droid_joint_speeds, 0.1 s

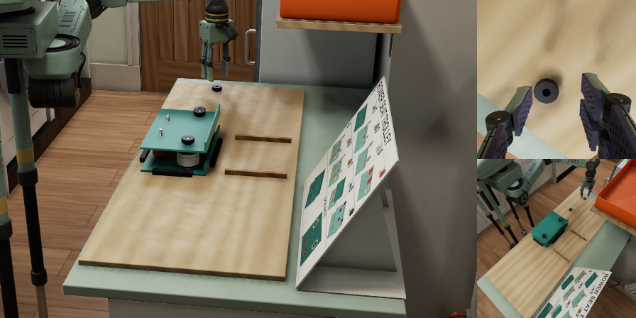R joints -92 110 84 93 70 94 52, 606 357 76, 0 0 -100, -81 -58 0, 46. Torso joints 619. Base. Camera 617 -1783 796, 2 91 -42, 100 -2 2

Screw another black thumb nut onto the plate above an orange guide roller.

[0.00, -0.06, 0.05, -0.07, 0.02, -0.06, -0.11, 0.62, 0.000, 0.000, 0.000, 0.00]
